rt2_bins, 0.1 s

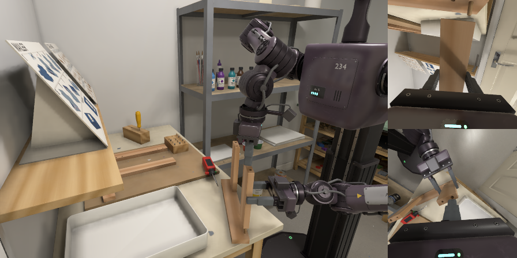R 516 90 274, 0 0 -100, 69 72 0, 0. L 500 83 157, 92 -40 0, 40 92 0, 60. Base. Camera 861 525 574, -36 -86 -36, -92 39 -1

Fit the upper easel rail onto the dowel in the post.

0 127 130 126 128 128 128 255 127 129 127 128 128 129 140 128 128 128
